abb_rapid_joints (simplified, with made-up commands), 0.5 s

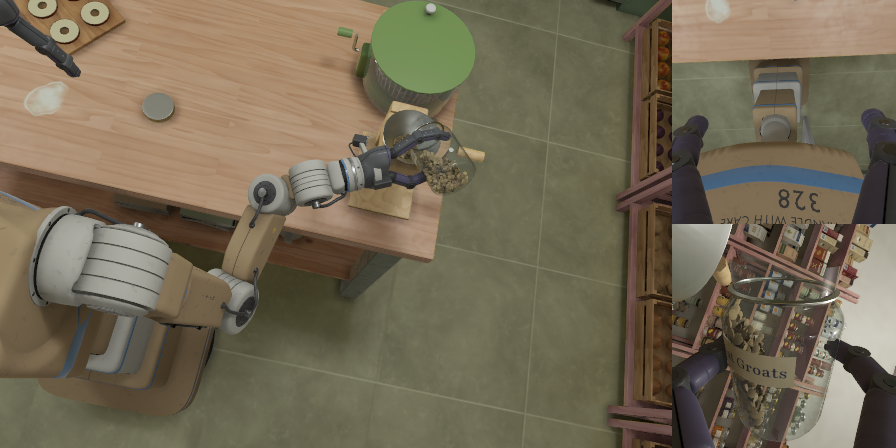R joints -1 18 16 108 52 -25 -26, 367 -688 335, 45 -89 4, 30 19 93, 74, tips 0 -48 146, 0 43 146. L joints 162 -18 -123 79 -22 75 -53, 280 -50 498, 0 0 -100, 0 -100 0, 126, tips 0 75 146, 0 -74 147. Torso joints 725. Camera -63 -475 1175, 30 -7 -95, 19 -97 13
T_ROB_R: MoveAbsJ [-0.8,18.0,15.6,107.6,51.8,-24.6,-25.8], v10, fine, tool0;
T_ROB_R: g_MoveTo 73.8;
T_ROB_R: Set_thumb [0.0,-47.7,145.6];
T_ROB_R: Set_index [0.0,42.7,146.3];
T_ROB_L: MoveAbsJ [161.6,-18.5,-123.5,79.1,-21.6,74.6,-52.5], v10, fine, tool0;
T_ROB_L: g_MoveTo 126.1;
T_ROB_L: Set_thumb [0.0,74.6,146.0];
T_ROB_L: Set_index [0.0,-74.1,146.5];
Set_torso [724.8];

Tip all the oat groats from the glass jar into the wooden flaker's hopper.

T_ROB_R: MoveAbsJ [1.2,19.2,12.2,106.7,54.4,-24.8,-39.4], v40, fine, tool0;
T_ROB_R: g_MoveTo 59.1;
T_ROB_R: Set_thumb [0.0,-11.9,138.7];
T_ROB_R: Set_index [0.0,-9.3,127.3];
T_ROB_L: MoveAbsJ [161.6,-18.5,-123.5,79.1,-21.6,74.5,-52.5], v10, fine, tool0;
